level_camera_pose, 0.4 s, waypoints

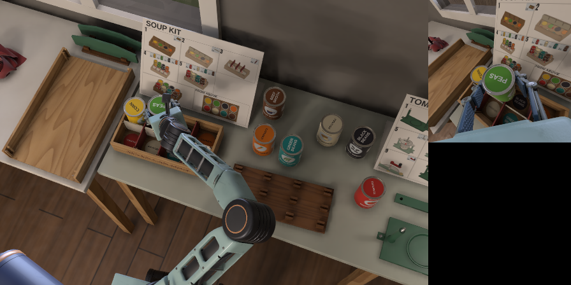R -249 1393 722, -28 68 67, 92 -1 39, 74. Camera 1575, -5 92 40, 100 6 0
R438848431472568567592499539074

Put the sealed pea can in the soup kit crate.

R434849431468568566590500543064
